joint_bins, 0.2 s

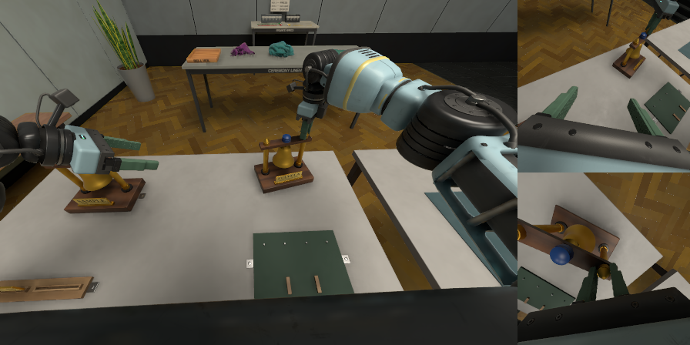R joints 115 14 -94 41 -85 91 -27, 666 -189 1008, 0 -1 -100, 81 -59 0, 23. L joints 56 62 -16 124 -97 70 -1, 488 261 1086, 53 -55 -64, -72 -70 1, 90. Torso joints 451. Base. Camera 167 -4 1364, 67 -3 -74, -4 -100 0

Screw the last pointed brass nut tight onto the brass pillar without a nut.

128 126 128 123 129 129 210 46 128 128 128 128 128 128 128 210 128 128 128 128
